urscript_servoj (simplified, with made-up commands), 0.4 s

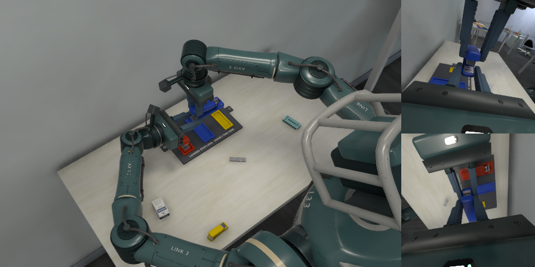R joints 102 -6 -95 41 -77 95 -42, 565 34 177, 0 0 -100, 100 -1 0, 26. L joints 76 34 -88 66 -14 58 -95, 564 40 135, -2 -98 -18, -100 2 1, 28. Torso joints 256. Base. Camera -68 467 1124, 47 -34 -81, -59 -81 -1
right: servoj([1.7869, -0.1106, -1.6581, 0.7222, -1.3439, 1.6544, -0.7257])
right: rq_move(195)
left: servoj([1.3261, 0.5972, -1.5321, 1.1574, -0.2530, 1.0074, -1.6496])
left: rq_move(189)
set_torso([0.256])
set_base([0.000, 0.000, 0.0000])

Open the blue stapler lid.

right: servoj([1.8155, -0.0022, -1.5995, 0.8338, -1.3064, 1.6311, -0.7094])
right: rq_move(197)
left: servoj([1.3262, 0.5936, -1.5313, 1.1489, -0.2524, 1.0214, -1.6531])
left: rq_move(200)
